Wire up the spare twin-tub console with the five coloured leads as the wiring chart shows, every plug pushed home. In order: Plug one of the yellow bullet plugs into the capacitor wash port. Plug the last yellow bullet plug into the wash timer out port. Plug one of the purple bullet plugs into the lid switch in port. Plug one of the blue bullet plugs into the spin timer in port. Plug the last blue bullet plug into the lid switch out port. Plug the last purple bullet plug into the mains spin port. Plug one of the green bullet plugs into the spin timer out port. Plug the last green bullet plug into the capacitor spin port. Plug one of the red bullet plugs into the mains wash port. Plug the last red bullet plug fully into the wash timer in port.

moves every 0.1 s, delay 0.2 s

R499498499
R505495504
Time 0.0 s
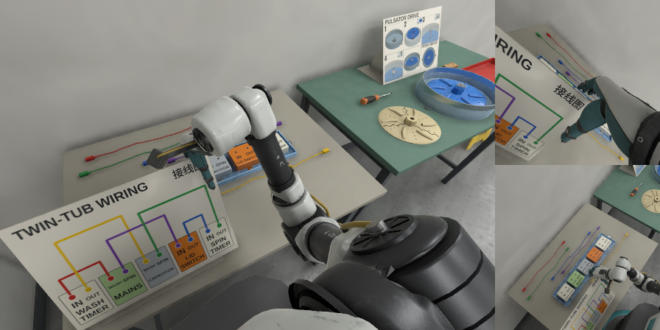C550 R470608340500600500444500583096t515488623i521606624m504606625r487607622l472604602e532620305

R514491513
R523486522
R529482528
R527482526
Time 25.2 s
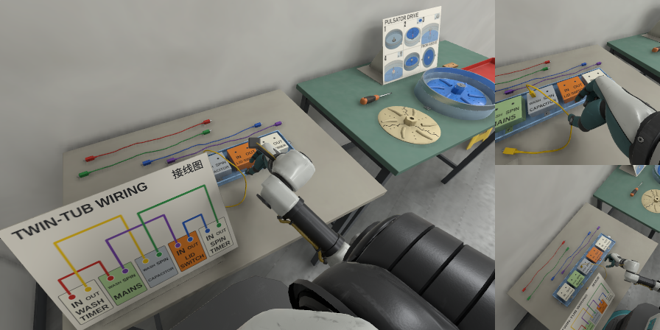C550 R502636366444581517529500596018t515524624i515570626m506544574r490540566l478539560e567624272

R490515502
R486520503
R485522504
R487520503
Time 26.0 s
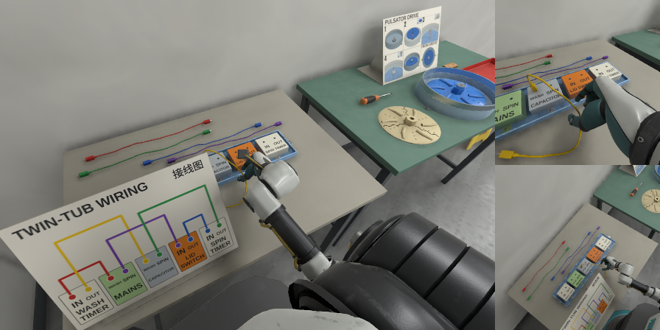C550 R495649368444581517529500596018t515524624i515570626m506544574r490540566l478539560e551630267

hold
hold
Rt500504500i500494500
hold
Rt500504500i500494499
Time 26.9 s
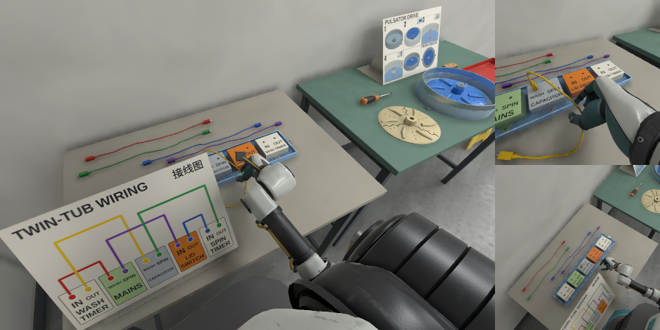C550 R494650368444581517529500596009t515529624i515562626m506544574r490540566l478539560e551630266

Rt500504500i501495500
Rt499504500i500495500
Rt499504500i500495499
Rt500504500
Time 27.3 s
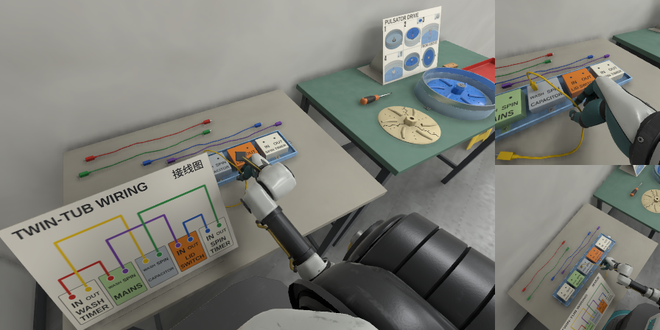C550 R494650368444581517529500596001t515534624i517555626m506544574r490540566l478539560e551630266

Rt500504500
Rt500504500i500499500
Rt500505500
Rt500501500i500499500
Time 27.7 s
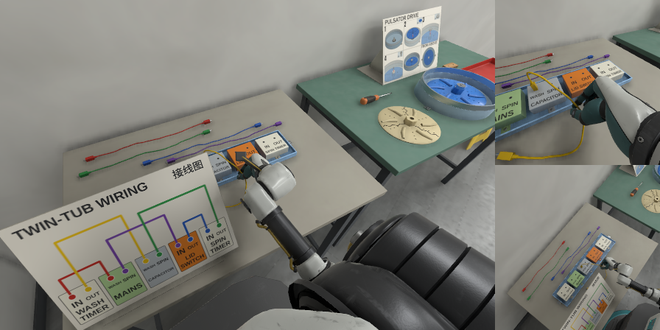C550 R494650368444581517529500596000t515538624i517551625m506544574r490540566l478539560e551630266

Rt501506498i501494498m500500499r500500499l501500499
Rt501511496i502489496m500500497r500500497l501500497
R501499499t502514495i503486495
R505500500i502487495m500500497r500500497l501500497
R511500500i501487495m500500497r500500497l501501497
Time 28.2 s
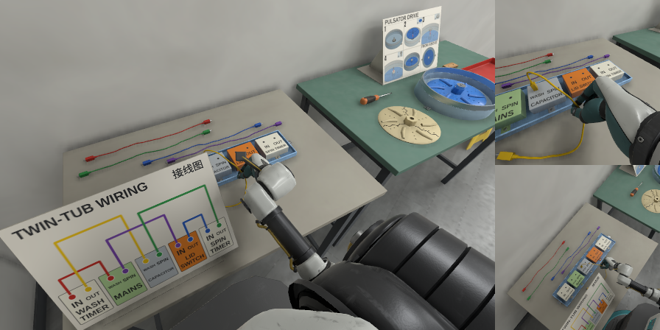C550 R494650368444581517529500596000t515541624i517551625m506544572r490540564l479539558e551630266

R519501501m500500497
R524502501m500500497r500500497l500500498
R528502501m500500497l500500498
R527502501m500500497r500501497l500500498
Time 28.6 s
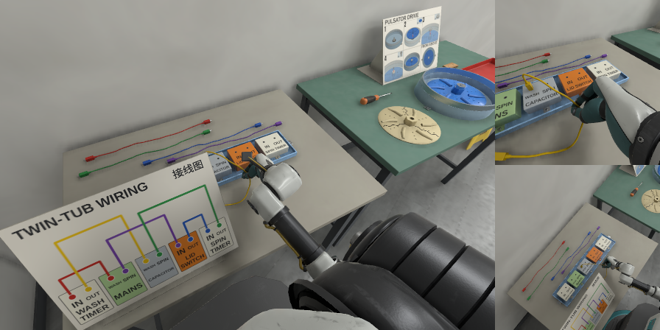C550 R501651368444581517529500596000t514541624i517550625m506544569r490540560l479540555e563626268

R526502501t502514495m500500497l500501498
R522501500i502487495m500500497
R515500500m500501498r500501499l500501499
R508500500l500501499
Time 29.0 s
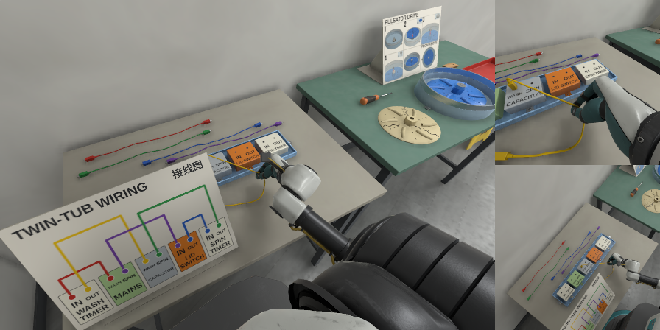C550 R512652369444581517529500596000t515541624i517550625m506544565r490541557l479540552e580617271

Ri503487494m500501499r499501499
Rt502515495r499501499
Rr500501499
hold
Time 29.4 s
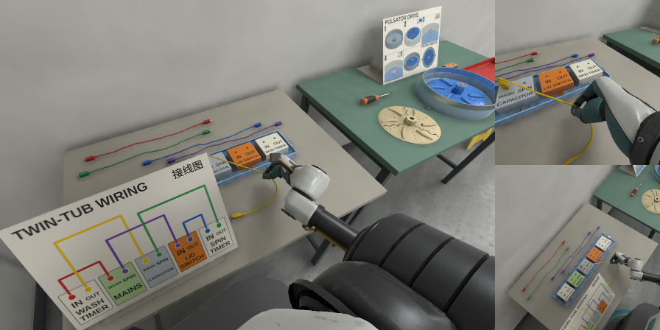C550 R515652369444581517529500596000t515541624i520549625m506545563r490542556l478542551e583615271

Ri496488495
hold
R499500500t501506498i496492497m500499503r500499502l500499501
R498502500t501495499i497503499m500498507r500498506l500499503
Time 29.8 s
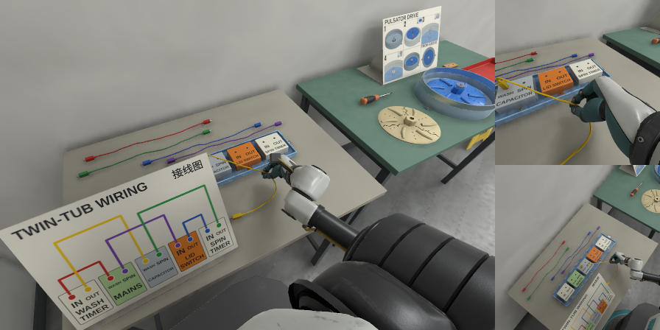C550 R515652369444581517529500596000t515543624i521551626m506545563r490543556l478542551e582615271

Rt501487500i497512500m500499506l501497506
Rt501488500i498514500m500499508l501498507
Ri498511501m500500506r500500502
Ri498505500m500500503r500500502
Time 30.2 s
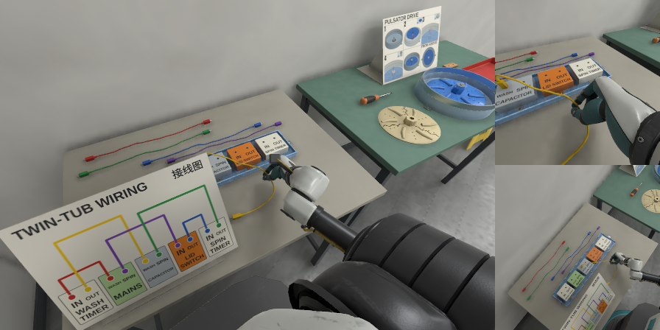C550 R515653369444581517529500596001t515535624i517557625m506543569r490541561l479539556e581616271

R498499500i499501500m500501501r500500502
Rr500500502
Rr500500502
hold
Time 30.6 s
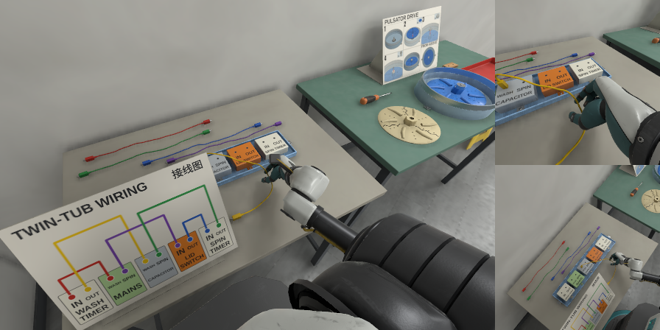C550 R515653369444581517529500596011t515529624i515565626m506544574r490541564l479539559e581616271

R500497500t500499500i500501500r500500501
R504492499
R507486496
R500488490499496502500
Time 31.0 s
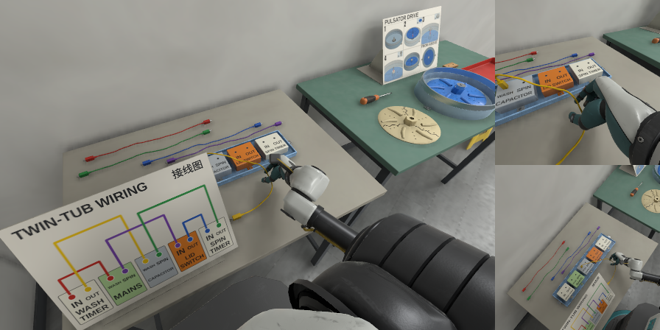C550 R515652369444581517529500596012t515528624i515565626m506544574r490540566l479539559e583614272

R488494484498492505500
R475502476498487507500
R466507469499483507500
R471500463500479505500
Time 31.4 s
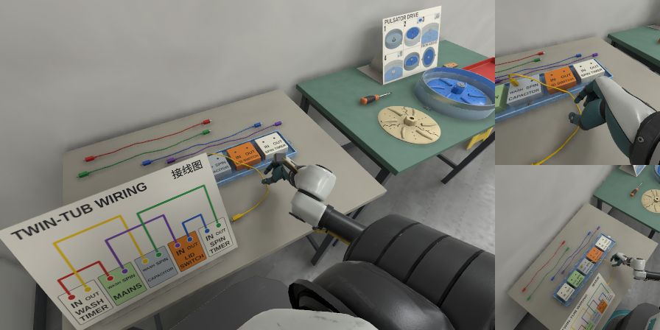C550 R511649362438578509518503598012t515528624i515566626m506544574r490540566l479539559e588610271

R483490463502475502500
R493492470501474501500
R496499479500475501500
R496504489500480501500
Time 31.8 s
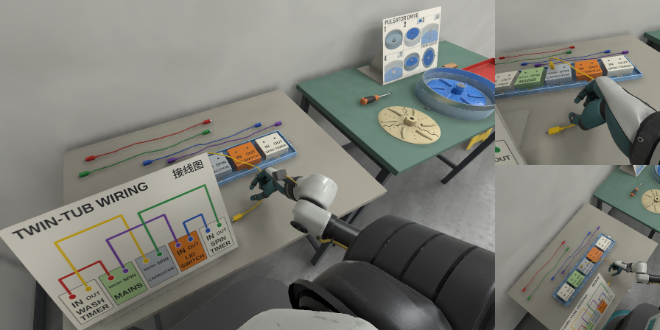C550 R503648347435575488485502599012t515528624i515566626m506544574r490540566l479539559e595603271

R495506496500486502500
R495505499500490502500
R496504499501492502500
R497502500501495501500
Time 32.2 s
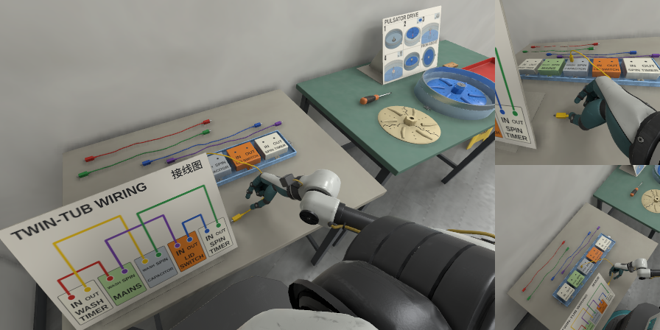C550 R502651343437573474463501593012t515528624i515566626m506544574r490540566l479539559e598598278

R498502500500497501500
hold
hold
hold
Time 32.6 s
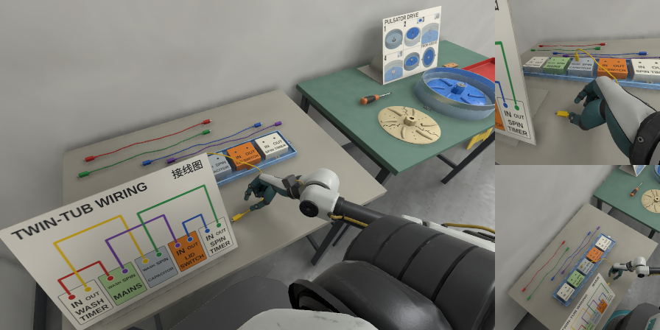C550 R501652343437572471458500591012t515528624i515566626m506544574r490540566l479539559e597598280

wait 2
R495502499500496500500
R492505499500491500500
R490506499500489499500
R490507498500490499500
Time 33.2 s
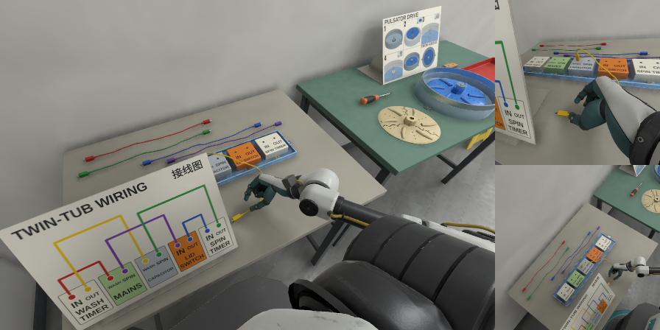C550 R500653343438572468454500589012t515528624i515566626m506544574r490540566l479539559e595600281

R488511495500494500500
R487515492
R488517491
R490515493
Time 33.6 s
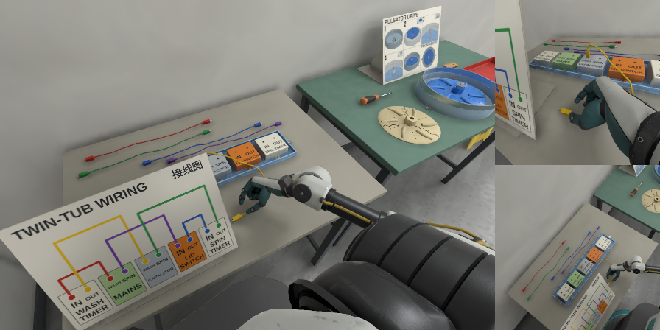C550 R496657341442572461444500583012t515528624i515566626m506544574r490540566l479539559e588608278

R493512496
R495508498
R498504499
hold
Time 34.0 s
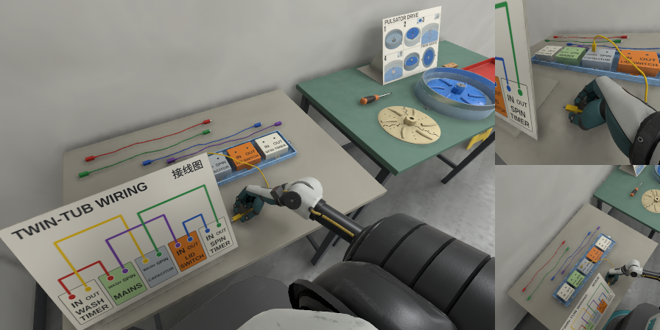C550 R493663339442572461444500583012t515528624i515566626m506544574r490540566l479539559e582615274

hold
hold
Rt499504500i500495500
hold
Rt499504500i500494500
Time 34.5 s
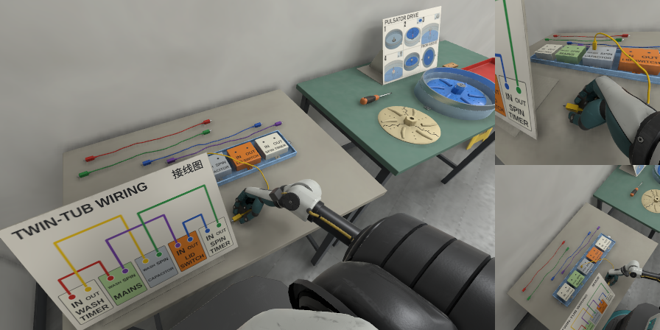C550 R493664339442572461444500583011t516528624i515565626m506544574r490540566l479539559e582615274

Rt499504500i500494500
Ri500494500
Rt499504500i501493499
Rt500502499i501495498
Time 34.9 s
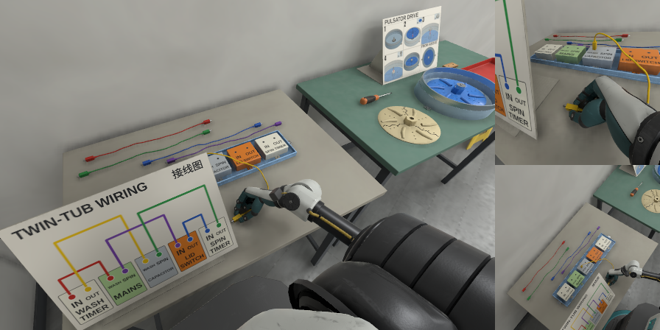C550 R493664339442572461444500583004t516532624i516559626m506544574r490540566l479539559e582615274

Rt500507498i501492497m500500498r500500499l500501499
Rt500512496i502488495m500500497r500500497l501500497
Ri502489496m500500497l501500497
Rt500512496i502488496m500500497r500500497l501500497
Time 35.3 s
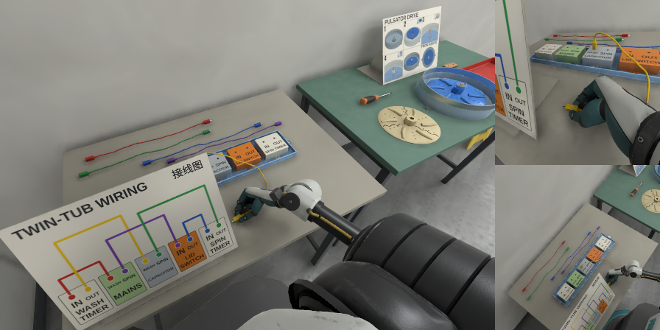C550 R493664339442572461444500583003t516533624i516556625m506544572r490540564l479539558e582615274

R498499500t499508498i501492498m500500497r500500497l500500498
Rt499504499i501495499m500500497l500500498
Rt500505499i501494498m500500497r500500497l500501498
Ri501495498m500500497r499501498
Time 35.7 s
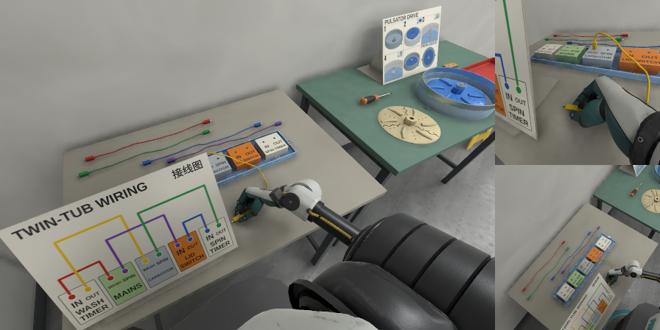C550 R493664339442572461444500583003t516533624i516557626m507544569r491540561l479539555e582615274

R499493501
R499482502501499500500
R497471506504496500500
R495463512509492500500
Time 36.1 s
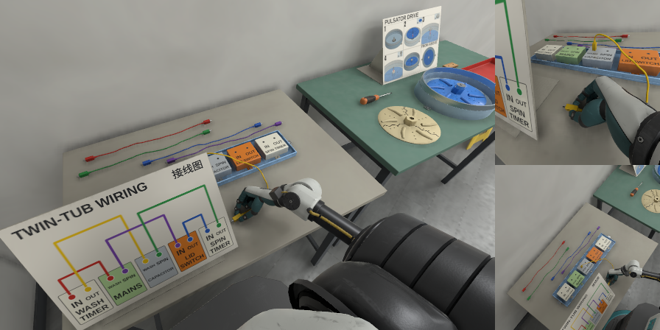C550 R493661339442572462444499583003t516533624i516557626m507544566r490541559l479540553e584613275

R492458519515488500500
R490455526520484500500
R488453531523482500500
R487451533523482501500
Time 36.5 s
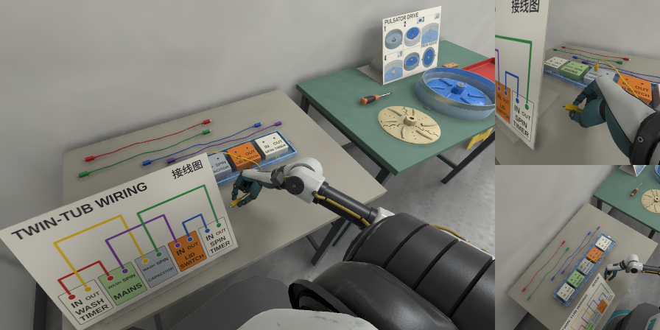C550 R491645347449579468431484571003t516533624i516557626m507544566r490541559l479540553e588605287

R487452533521482501500
R488457533519483501500
R488463530516484501500m500500501r500501500
R489471524513486501500t500506498i501494498
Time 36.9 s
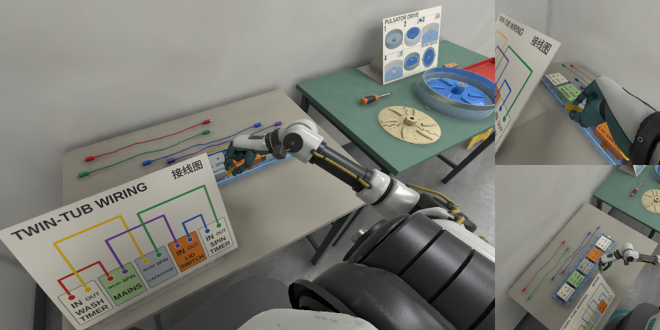C550 R487626361455587482416465542003t516533624i516557626m507544566r490541559l479540553e582601302

R491477518510489501500i500495498
R494483513507493501500
R497490507504496501500i501495499
R499495502502498500500
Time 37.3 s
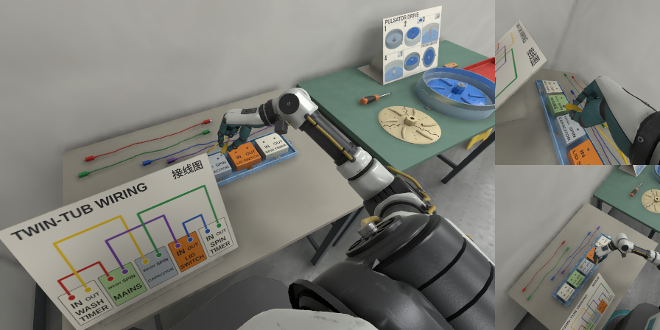C550 R483616370456589488411459522003t516533624i516557625m507544567r490542559l479540553e572602311

hold
hold
hold
hold
